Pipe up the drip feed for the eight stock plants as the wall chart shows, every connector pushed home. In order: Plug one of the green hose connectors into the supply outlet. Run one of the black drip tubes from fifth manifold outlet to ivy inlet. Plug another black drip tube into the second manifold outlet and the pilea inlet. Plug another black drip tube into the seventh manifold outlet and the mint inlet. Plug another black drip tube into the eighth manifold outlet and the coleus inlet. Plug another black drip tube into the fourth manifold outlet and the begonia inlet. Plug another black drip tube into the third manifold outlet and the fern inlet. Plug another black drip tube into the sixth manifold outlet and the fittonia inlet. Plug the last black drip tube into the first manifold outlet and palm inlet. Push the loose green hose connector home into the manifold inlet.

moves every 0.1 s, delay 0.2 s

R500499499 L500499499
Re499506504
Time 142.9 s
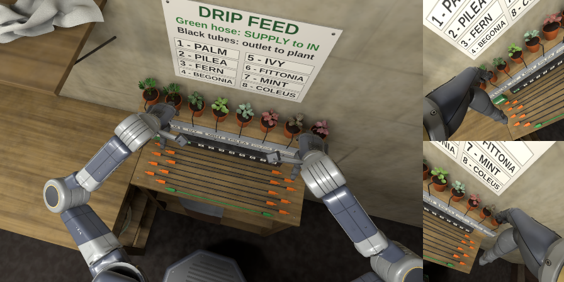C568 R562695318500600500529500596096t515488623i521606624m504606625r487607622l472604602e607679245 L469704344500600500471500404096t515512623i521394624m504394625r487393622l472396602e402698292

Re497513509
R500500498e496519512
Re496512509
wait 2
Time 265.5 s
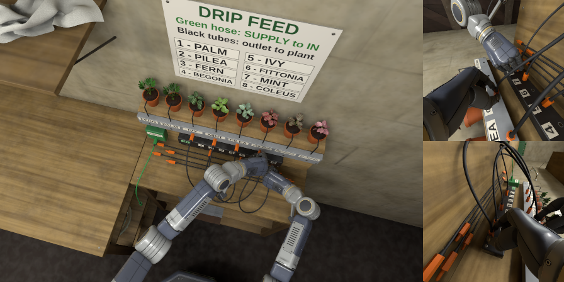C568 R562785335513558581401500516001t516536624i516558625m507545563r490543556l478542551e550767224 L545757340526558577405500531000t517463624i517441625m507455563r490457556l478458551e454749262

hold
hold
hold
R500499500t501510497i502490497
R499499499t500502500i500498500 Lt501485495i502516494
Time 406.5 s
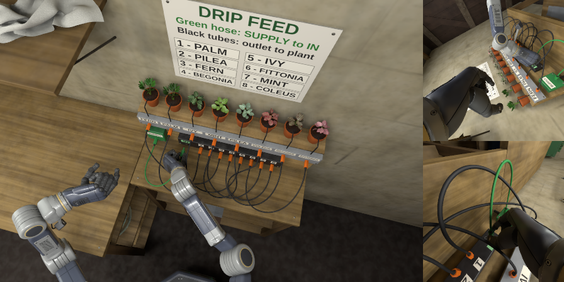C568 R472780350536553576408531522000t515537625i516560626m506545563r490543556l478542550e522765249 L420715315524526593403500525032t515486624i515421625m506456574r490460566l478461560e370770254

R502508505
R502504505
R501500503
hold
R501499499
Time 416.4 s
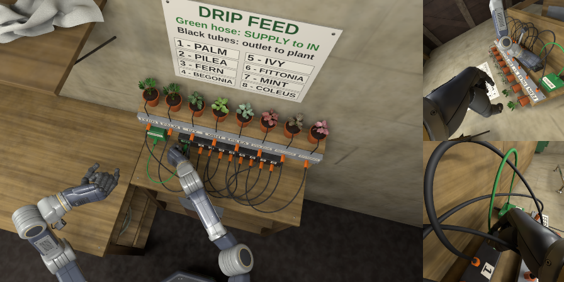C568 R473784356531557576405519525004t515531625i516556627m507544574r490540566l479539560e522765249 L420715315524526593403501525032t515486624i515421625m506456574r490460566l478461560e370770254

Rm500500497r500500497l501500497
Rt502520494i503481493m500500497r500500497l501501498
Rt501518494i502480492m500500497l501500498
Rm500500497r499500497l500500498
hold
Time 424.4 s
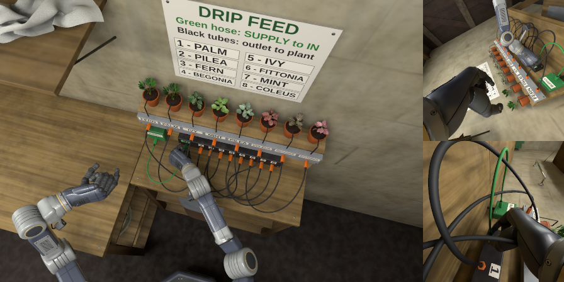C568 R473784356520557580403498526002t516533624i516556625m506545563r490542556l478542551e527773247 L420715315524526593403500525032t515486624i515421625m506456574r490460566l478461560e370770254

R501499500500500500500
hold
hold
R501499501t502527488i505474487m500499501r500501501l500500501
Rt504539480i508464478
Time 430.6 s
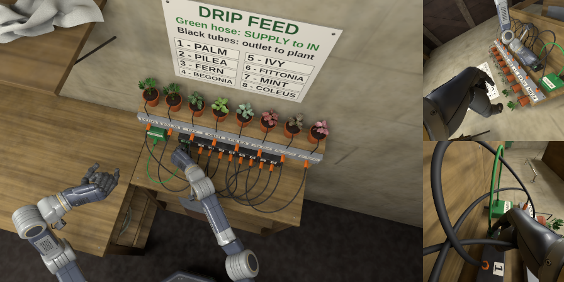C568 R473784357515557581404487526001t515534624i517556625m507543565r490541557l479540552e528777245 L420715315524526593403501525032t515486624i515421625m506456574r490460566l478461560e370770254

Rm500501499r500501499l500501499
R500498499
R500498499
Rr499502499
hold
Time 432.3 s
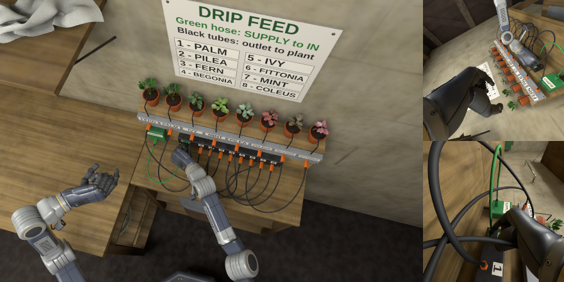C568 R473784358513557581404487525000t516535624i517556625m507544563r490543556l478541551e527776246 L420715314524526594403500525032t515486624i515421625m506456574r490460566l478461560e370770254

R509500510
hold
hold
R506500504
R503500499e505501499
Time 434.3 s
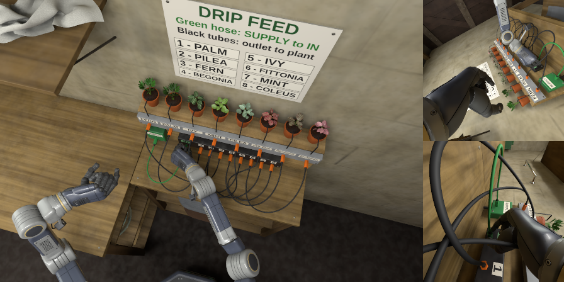C568 R473784357514557581404487525010t515529624i515565625m507544570r490541563l479539558e528776246 L420715315524526593403500525032t515486624i515421625m506456574r490460566l478461560e370770254

R500499497499500500500m499500502r500499501
R500499496i500499500m500500502r500499501
R500499497499501500500m500500502
R501500498r500500501
R501499499500500500500
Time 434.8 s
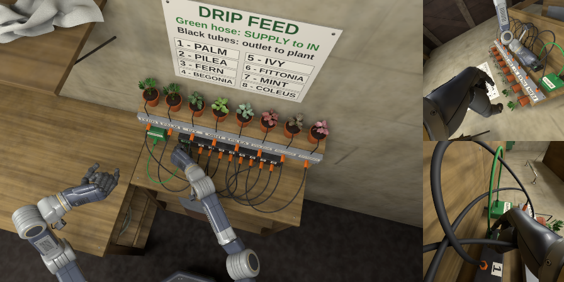C568 R473784357514557581404488525012t515528624i515566625m506544573r490540565l479539560e529776246 L420715315524526593403501525032t515486624i515421625m506456574r490460566l478461560e370770254

Rt500501500i500499500
Rt500505500i500495500
R500499498t500505500
Rt500505500i500494500
Rt500505500i501494500
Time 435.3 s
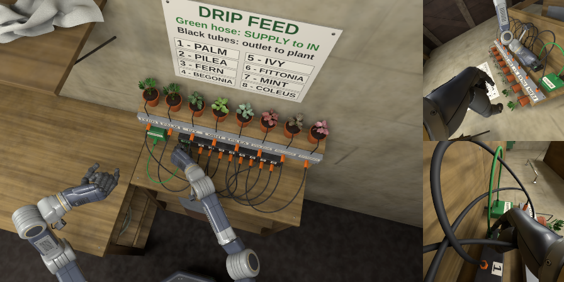C568 R473784357515558580404489526008t515531625i515563626m506544574r490540566l479539560e528775246 L420715315524526593403501525032t515486624i515421625m506456574r490460566l478461560e370770254

Rt500500499i501494500
Rt500502499i500497499
Rt500510497i501490497m500500499r500500499l500500499
Rt501517495i502485494m500500497r500500497l500500497
Rt502520494i503482493l501500497
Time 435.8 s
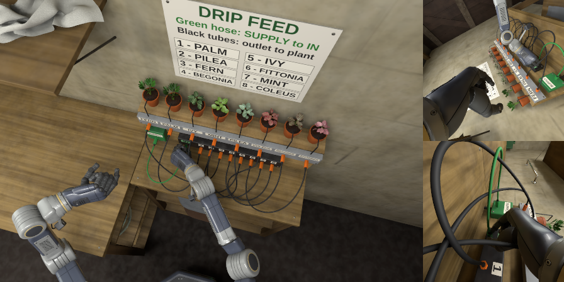C568 R473784356515558580404489526004t515532624i516558626m506544574r490540566l479539560e528775246 L420715315524526593403501525032t515486624i515421625m506456574r490460566l478461560e370770254

Rm500500497r500500497
Rm500500497r500500497l501501497
Rm500500497
Rm500500497r500500497l500500498
Rm500500497r500500497l500500498
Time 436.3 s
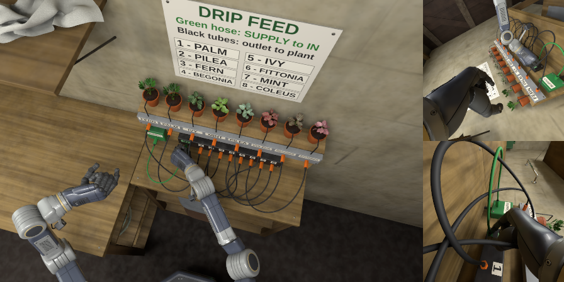C568 R473784356515558580404489526001t515535624i516557626m506544570r490540562l479540555e528775246 L420715315524526593403501525032t515486624i515421625m506456574r490460566l478461560e370770254

hold
Rm500500497r500501497l500501498
hold
hold
R500500498501499500500m500501498r499501499l500501499
R500500499
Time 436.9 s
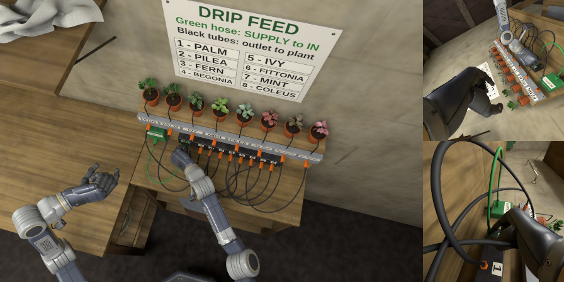C568 R473784356515558580404489526001t515535624i516557626m506544565r490541557l479541552e528775246 L420715315524526593403501525032t515486624i515421625m506456574r490460566l478461560e370770254

hold
R501499500m500500499r500502499
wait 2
Rt502523491i504478490
R503500500t505535484i507467482m500499501r500500501
R504500502t506540478i509462476
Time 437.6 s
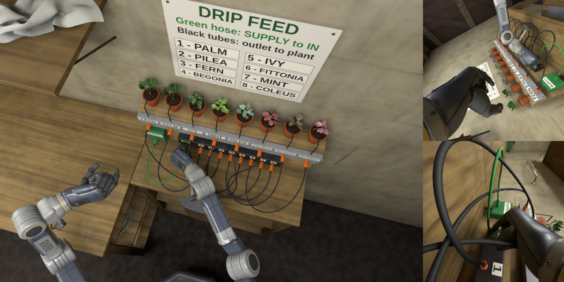C568 R473784357514557581404489525002t515535624i516557626m506545563r490543556l478542551e528776246 L420715315524526593403500525032t515486624i515421625m506456574r490460566l478461560e370770254

R504500503t506540478
R506500505i508461476m500500499r500500499
R507500506
R508500507
R508501507
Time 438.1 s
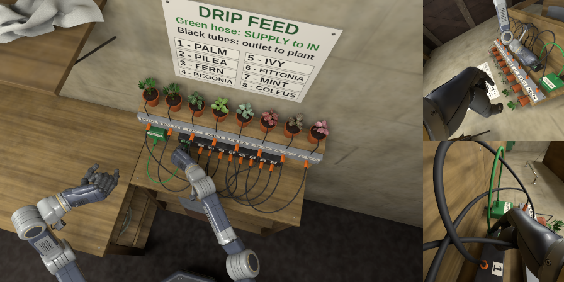C568 R474784357514557581404488525000t515536624i516557626m506544564r490543556l478542551e528775246 L420715314524526594403501525032t515486624i515421625m506456574r490460566l478461560e370770254

hold
hold
R507501507
R507500507
hold
R508500507
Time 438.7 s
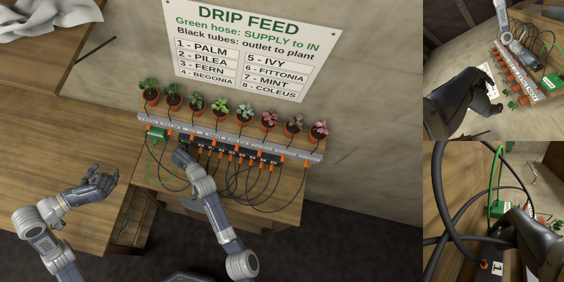C568 R474784357513557581404488524000t516537624i517557626m506545563r490543556l478541551e528775246 L420715314524526594403500525032t515486624i515421625m506456574r490460566l478461560e370770254

R508500508501501499500
R509500509
hold
hold
hold
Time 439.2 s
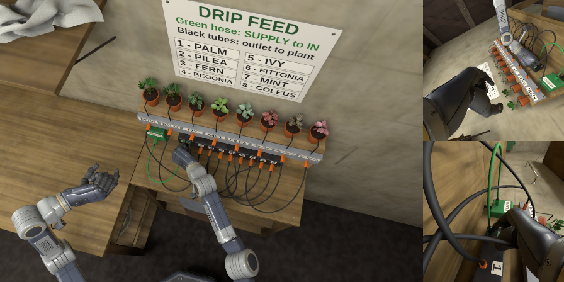C568 R474784358514557581404489524000t516537624i517558626m506545563r490543556l478541551e528774246 L420715315524526593403501525032t515486624i515421625m506456574r490460566l478461560e370770254

R505500503
R503499500
R501499498
R501499496
R501498496
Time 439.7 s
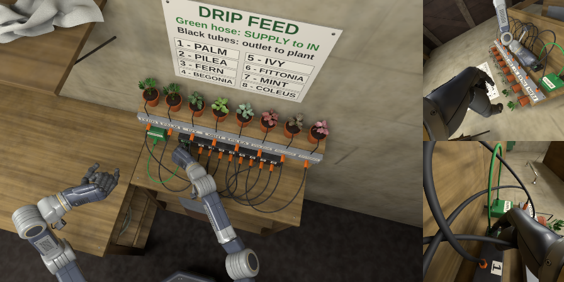C568 R474784358514557581404489525000t515537624i516558626m506545563r490543556l478541551e528774246 L420716315524526593403501525032t515486624i515421625m506456574r490460566l478461560e370770254

hold
hold
R502498501
R503498504t506538480
Rt504529487i506469484m500500502r500499502l500499501
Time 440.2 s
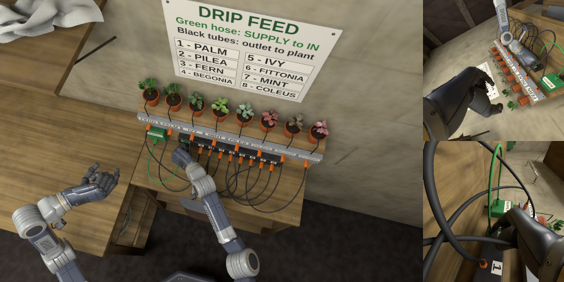C568 R474784358514557581404489525000t515537624i516558626m506545563r490543556l478541551e528775246 L420715315524526593403501525032t515486624i515421625m506456574r490460566l478461560e370770254

R502498500t501509496i501489495m500499507r500499504l501498506
R502499499t500495500i499505499r500497507l501498505
R501498499t500493500i499507499m500500508r500498507
R501493496t500492501i499507500m500500505r500499505l500500502
R499488492t500499501i499503501m500500504r500500503l500500504
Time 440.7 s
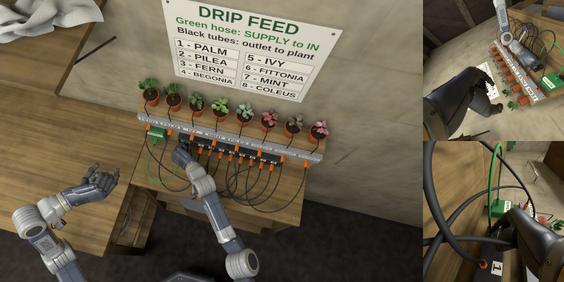C568 R474784358515557581404489525005t515533624i515561625m506544570r490540563l479539556e528774246 L420716315524526593403501525032t515486624i515421625m506456574r490460566l478461560e370770254

R497486487t501514497i502487497m500500501r500500501l500500502
R495487482t500505500i500497500m500500501r500500501l500500502
R492488477t501505499i501495499
R488489473t502515495i503486495m500500498r500500498l501500499
R484489469t500501500i500498500m499500500r499500500l501500500
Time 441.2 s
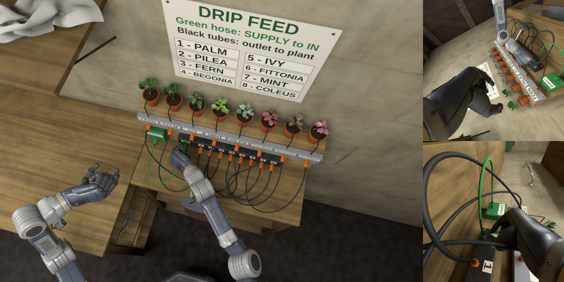C568 R472778352515556581404489525000t515537623i516558624m507544574r490540566l478539559e530776245 L420715315524526593403501525032t515486624i515421625m506456574r490460566l478461560e370770254

R481488466t501509497i501491497m500500498r500500498l500500498e502506497
R478484464t499493502i498506502m500500501r500500501l500500501
R477481463i499505502m500500501
R477479462
R479475463499500499500
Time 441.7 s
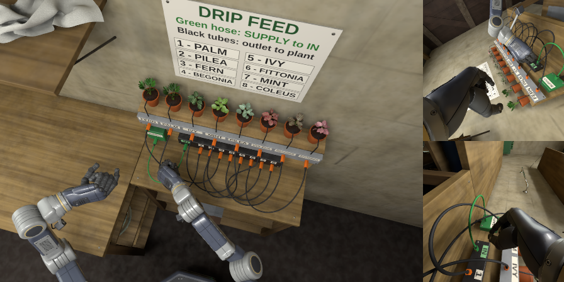C568 R461770332514556581404489525000t515538624i516557625m506544574r490540565l479539559e531780243 L420715315524526593403501525032t515486624i515421625m506456574r490460566l478461560e370770254

R483469466498500498500
R489465468498500498500t500496500i499504500
R497465470498500498500t500488500i499512500
R505468472497500498500t500480500i499520500
R519477475498500498500
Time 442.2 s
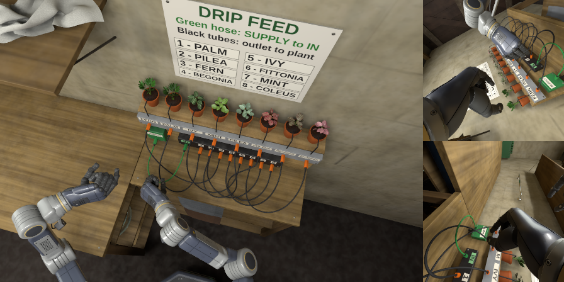C568 R453755315516558580404492525004t515533624i516560625m506544574r490540566l479539559e526775246 L420715315524526593403501525032t515486624i515421625m506456574r490460566l478461560e370770254

R532486479499500498500
R542492481499500498500
R547495482i500501500
R549496483499500499500e533506490
R549497483498500499500
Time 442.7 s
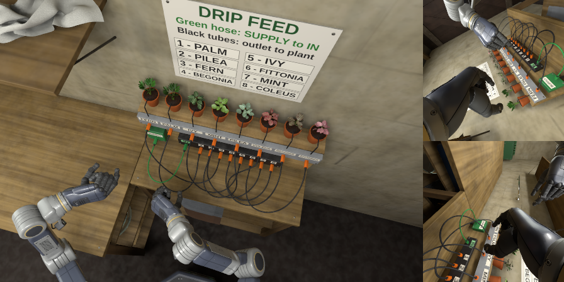C568 R471746302518559579403496525032t515515624i515579626m506544574r490540566l479539559e536772246 L420715315524526593403501525032t515486624i515421625m506456574r490460566l478461560e370770254

R549497483
R549497483499500499500
R549496482
R549496482499500499500
R549497483498500499500
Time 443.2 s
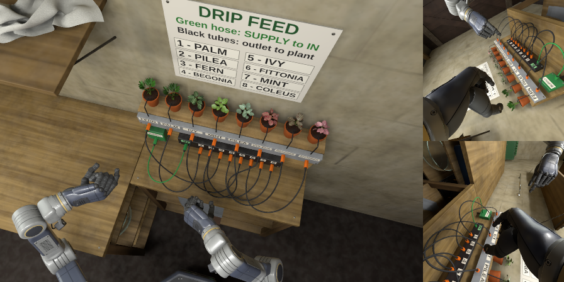C568 R498744293518560578403498525032t515514624i515579626m506544574r490540566l479539559e552776239 L420715315524526593403501525032t515486624i515421625m506456574r490460566l478461560e370770254

R549497483
R549496482499501499500
R545496483e525500480
R527498490499500499500e519498486
R509499496
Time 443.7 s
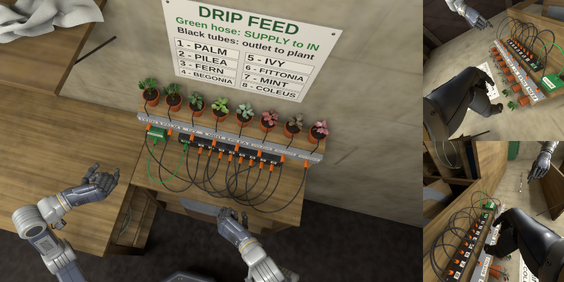C568 R524742284520561577403500525032t515514624i515579626m506544574r490540566l479539559e566778229 L420715315524526593403501525032t515486624i515421625m506456574r490460566l478461560e370770254

hold
hold
hold
R501500499
hold
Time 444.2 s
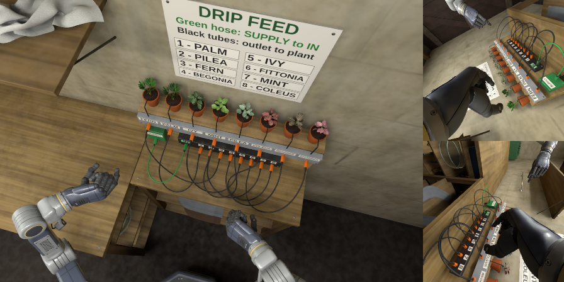C568 R526742284520561576403501525032t515514624i515579626m506544574r490540566l479539559e568777228 L420715315524526593403501525032t515486624i515421625m506456574r490460566l478461560e370770254

hold
hold
hold
hold
hold
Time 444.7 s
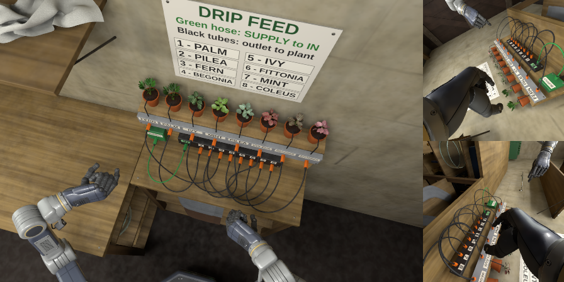C568 R526742284520561576403501525032t515514624i515579626m506544574r490540566l479539559e568777228 L420715315524526593403500525032t515486624i515421625m506456574r490460566l478461560e370770254

hold
hold
hold
hold
hold
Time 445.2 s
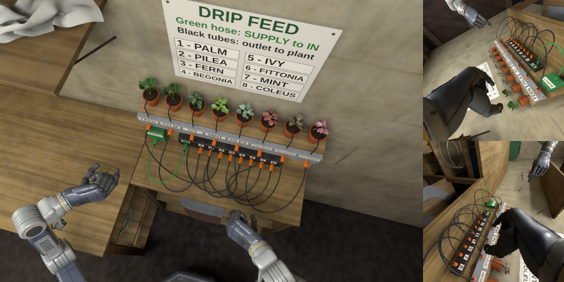C568 R526742284520561576403501525032t515514624i515579626m506544574r490540566l479539559e568777228 L420715315524526593403500525032t515486624i515421625m506456574r490460566l478461560e370770254

done
